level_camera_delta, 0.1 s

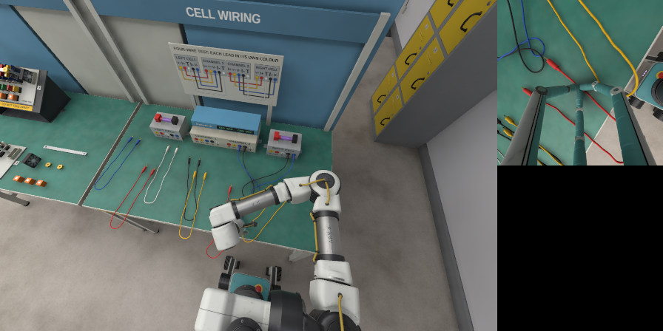R -36 976 244, 14 90 40, -30 43 -85, 0, tips 0 -6 200, 5 2 199, -5 2 199. Base. Camera 988, 0 88 48, 100 0 0

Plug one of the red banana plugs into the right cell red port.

R498490493500500500518t500491500i508506501m492506501 B500500500
